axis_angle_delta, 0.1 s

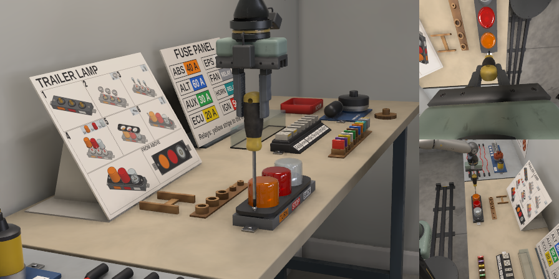R 365 -422 209, 0 0 -100, -2 100 0, 31. Camera 1404 18 425, -87 -44 -23, -44 90 -4

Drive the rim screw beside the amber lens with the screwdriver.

position: 0.0 0.0 0.1; rotation: 0.00 0.00 1.00 25.5; gripper: 2.3
